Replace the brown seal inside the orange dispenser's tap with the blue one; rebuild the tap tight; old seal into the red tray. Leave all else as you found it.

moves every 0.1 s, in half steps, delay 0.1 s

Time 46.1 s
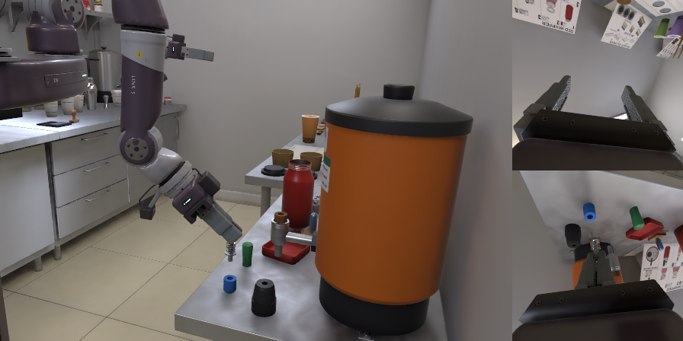C515 R497579421570571505493500600007e451470417 L467500583597512520480498598094e403427558

hold
hold
hold
R501510497
R504520494500502500500
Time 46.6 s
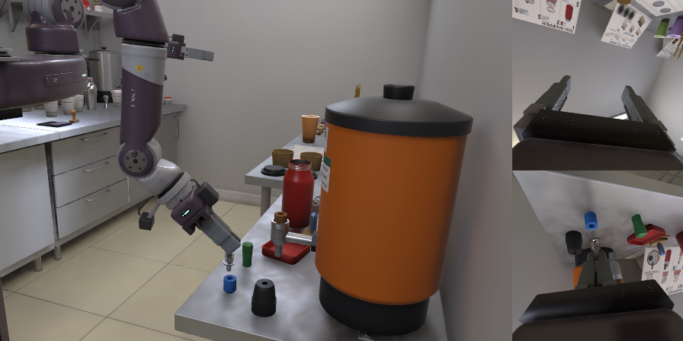C515 R497583421570571505493500600007e451473417 L467500583597512520480498598094e403427558

R502524495
R499520498
R497518499
R497516499
R497510499
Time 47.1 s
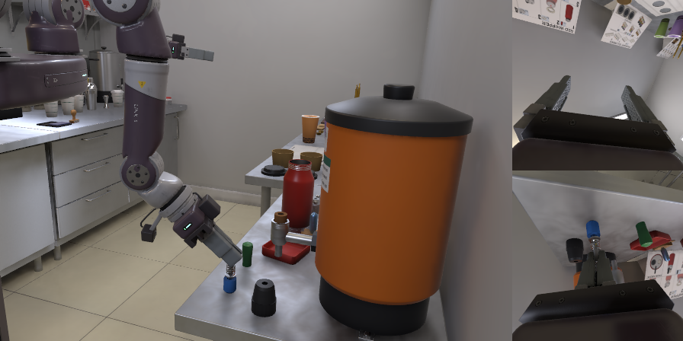C515 R497589420570571505494500600007e452479417 L467500583597512520480498598094e403427558

hold
hold
R499498498500500500537
hold
hold
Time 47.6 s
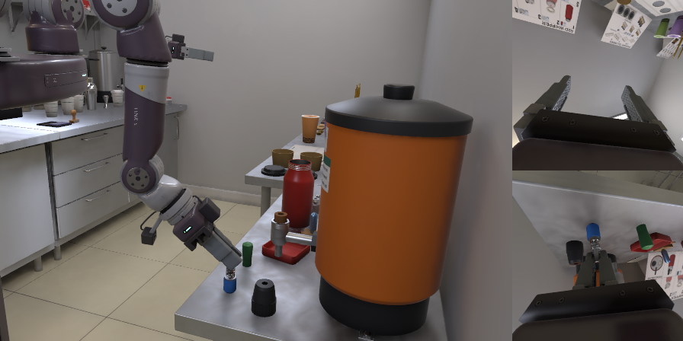C515 R498590420570571504494500600028e452480417 L467500583597512520480498598094e403427558

hold
R496502497
R497518499
R498534501
R500540500
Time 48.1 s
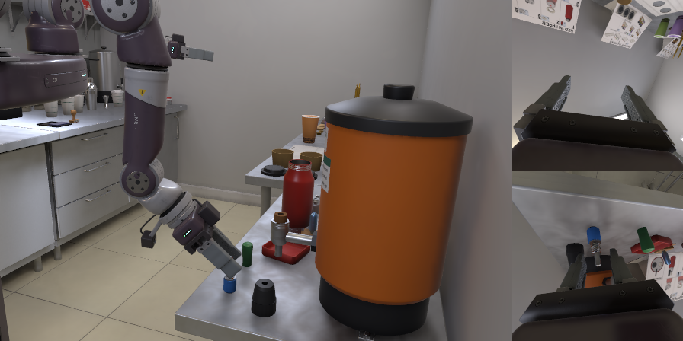C515 R498593420570571504494500600044e452482417 L466500583597512520480498598094e403427558

R497534499
R497520499
hold
hold
hold
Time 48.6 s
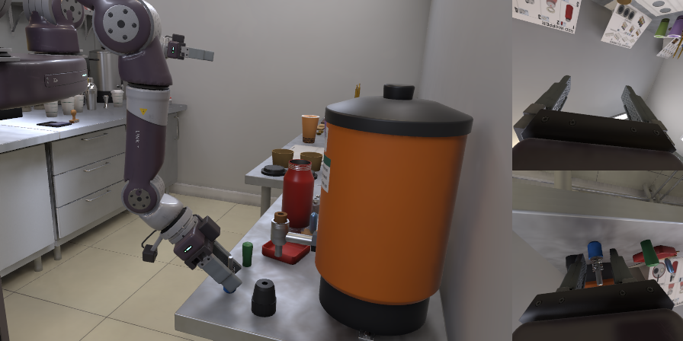C515 R498599421570571504494500600044e452489418 L467500583597512520480498598094e403427558

R497498499500500500472
hold
hold
R499500498
hold
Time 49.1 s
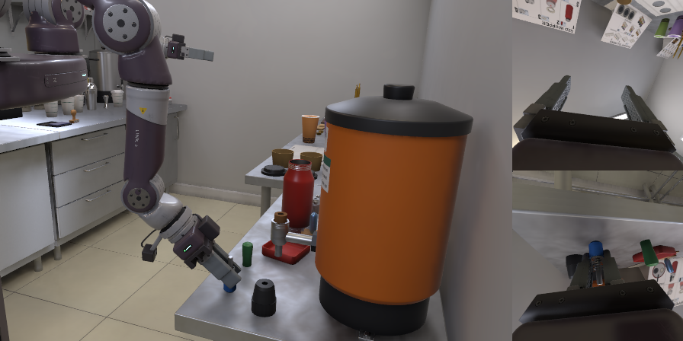C515 R497599421570571504494500600023e452489418 L467500583597512520480498598094e403427558

hold
L504504480499502503460
L510514460497506504460
L517524432496510506463
L521532413496514511500
L525538398497516512500
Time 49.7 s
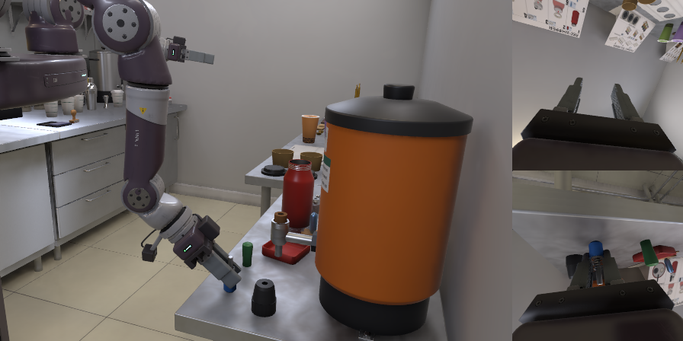C515 R497599421570571504494500600023e452489418 L469503576598514516484500599045e406428556

L527538392497518512500
L526540391495520513500
L526542391496520515500
L527542392498522514500
L525540393500522513500
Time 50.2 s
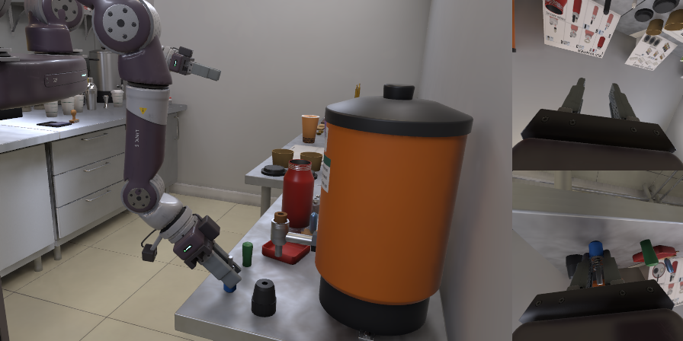C515 R497599421570571504494500600023e452489418 L477514548596527500499502600046e419431548

L524540391500522513500
L524542391500522513500
L525542393501522515500
L525542393502520514500
L525542393502520514500
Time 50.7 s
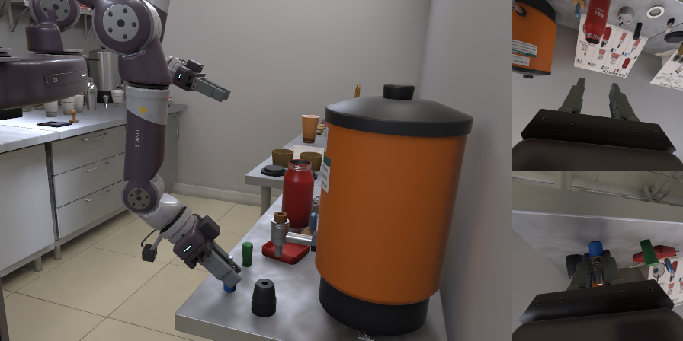C515 R497599421570571505494500600023e452489418 L484526520591538482518503598046e434436532

L523542394502520514500
L524542396504518514500
L524542396504518514500
L525540398506516513500
L525540398506514513500
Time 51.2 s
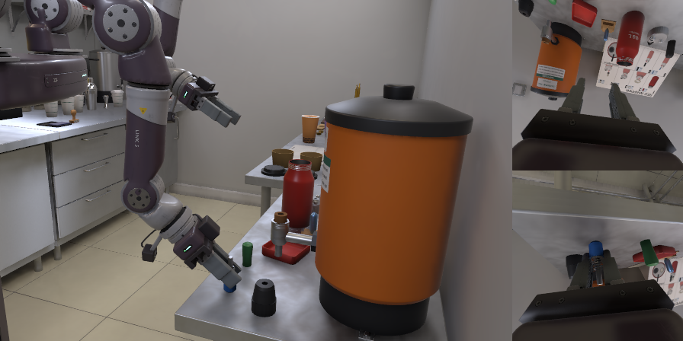C515 R497599421570571505494500600023e452489418 L491538492581550469533504594046e443441510

L525540398506514513500
L526540400506512513500
L526540400508510512500
L526540400508510512500
L526540400508510512500
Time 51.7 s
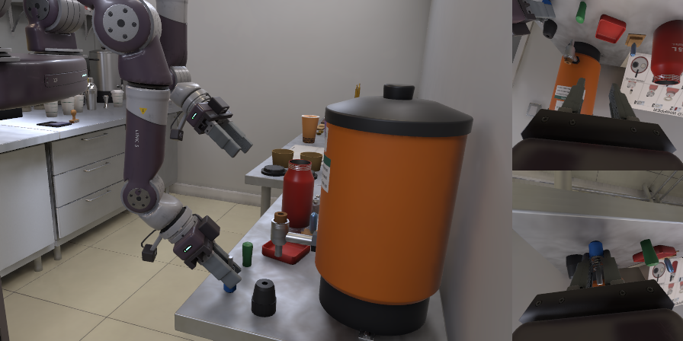C515 R497599420570571505494500600023e452489418 L498549465571560464543503590046e446447489

L528538403510508511500
L525536411509506509500
L521530422506504508500
L514520445505504506500
L508510465
